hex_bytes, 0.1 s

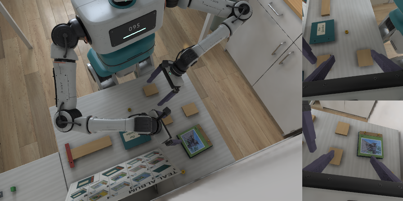R 123 952 305, 50 84 22, 45 -3 -89, 128. L 48 957 497, -52 83 -21, -38 0 92, 128. Base. Camera 1024, 3 90 43, 100 -3 0

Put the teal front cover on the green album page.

72276976B7FD80380800080C7F3807800800800000800800800
